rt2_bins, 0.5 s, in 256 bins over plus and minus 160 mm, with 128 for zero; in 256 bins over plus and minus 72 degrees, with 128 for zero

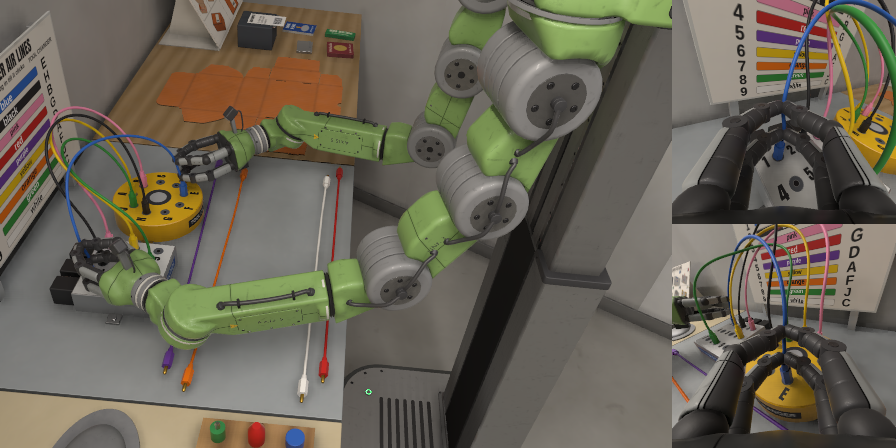R 606 -128 110, 81 57 -13, 56 -82 -11, 0, tips 18 -3 147, 18 7 148, -18 5 147, -18 -6 147. L 697 145 110, 81 -56 -14, -55 -83 11, 0, tips 18 3 148, 18 -7 148, -18 -6 147, -18 5 147. Base. Camera 306 867 839, -2 -76 -64, -99 -5 9

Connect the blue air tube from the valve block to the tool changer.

0 129 128 137 128 128 128 254 128 128 128 128 128 128 128 128 128 128 128 128 128 128 137 128 128 128 255 128 128 128 128 128 128 128 128 128 128 129 129 128 128 128
